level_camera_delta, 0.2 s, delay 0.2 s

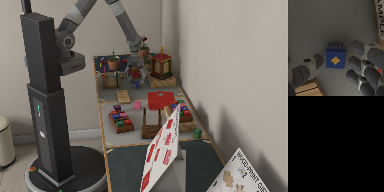R -54 1031 2299, 3 100 -1, 98 -3 -20, 44, tips 0 -35 176, 30 32 178, 0 33 178, -30 32 178. Base. Camera 1087, 0 45 89, 100 0 0

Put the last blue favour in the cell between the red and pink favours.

R500506500501500500501t500500500i500500500m500500500r500500500
